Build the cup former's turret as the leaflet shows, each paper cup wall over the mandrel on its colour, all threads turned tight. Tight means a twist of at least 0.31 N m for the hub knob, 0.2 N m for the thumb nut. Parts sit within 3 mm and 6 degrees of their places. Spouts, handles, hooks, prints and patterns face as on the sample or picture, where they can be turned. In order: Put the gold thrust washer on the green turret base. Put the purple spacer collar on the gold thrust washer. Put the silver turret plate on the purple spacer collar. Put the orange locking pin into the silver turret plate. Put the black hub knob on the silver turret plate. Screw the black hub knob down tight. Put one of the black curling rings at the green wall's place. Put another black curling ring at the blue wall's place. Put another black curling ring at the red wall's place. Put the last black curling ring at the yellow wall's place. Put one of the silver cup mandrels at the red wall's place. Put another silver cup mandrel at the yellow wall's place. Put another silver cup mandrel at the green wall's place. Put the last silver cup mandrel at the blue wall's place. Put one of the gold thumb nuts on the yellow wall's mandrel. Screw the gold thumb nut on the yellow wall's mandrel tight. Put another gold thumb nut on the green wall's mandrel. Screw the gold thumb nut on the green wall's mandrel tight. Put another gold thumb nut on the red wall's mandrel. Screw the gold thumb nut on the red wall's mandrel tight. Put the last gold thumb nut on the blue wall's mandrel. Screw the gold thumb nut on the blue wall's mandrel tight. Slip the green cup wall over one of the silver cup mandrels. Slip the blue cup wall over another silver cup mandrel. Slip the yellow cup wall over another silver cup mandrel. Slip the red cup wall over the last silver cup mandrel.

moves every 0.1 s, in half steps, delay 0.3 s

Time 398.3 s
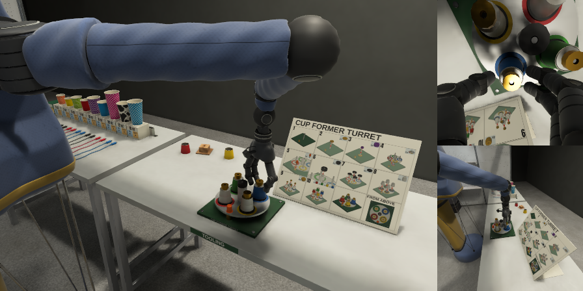C525 R535658504499600500447499585049t500464677i515535679m485535678e538526407

R481460570e501478569
R477484586e501488589
R474500595
R473506599
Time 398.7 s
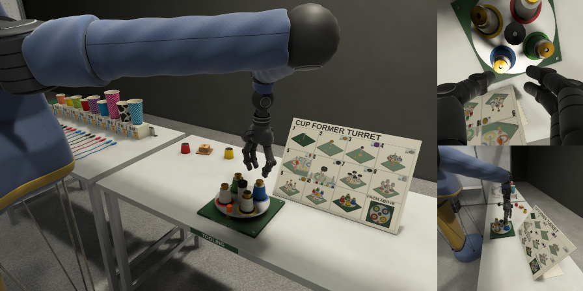C525 R533645512499600501447499585049t500464677i515535678m485535678e538521409

R473514599
R475512600e487506601
R473512599
R473512601
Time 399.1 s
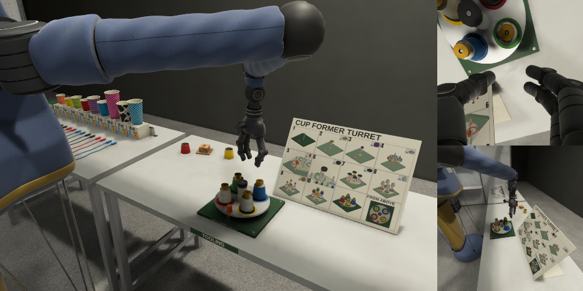C525 R529646532498600500447499585049t500464677i515535678m485535678e537520430

R473512599
R474514597
R473512599
R473512599500500498500e461518602
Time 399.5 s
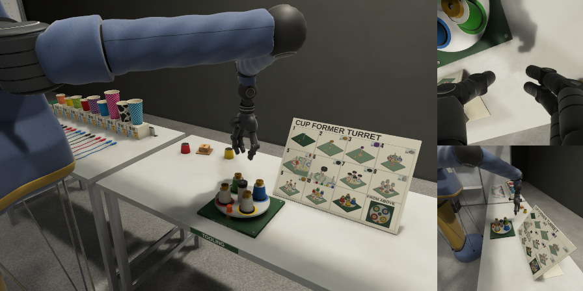C525 R524649554498600500447499585049t500464677i515535678m485535678e534521452

R475512600e457514601
R473512599e453516599
R473512599502502498500
R474514597
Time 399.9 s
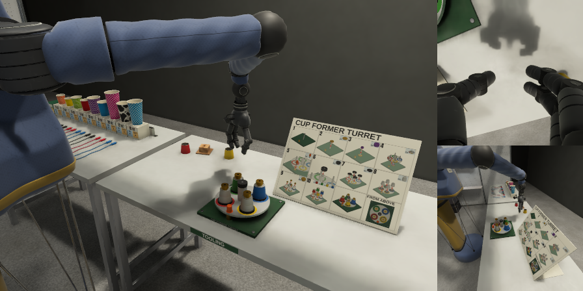C525 R519653575499600499447500585049t500464677i515535678m485535678e527525474

R473516599
R476516596
R478520580
R482520562
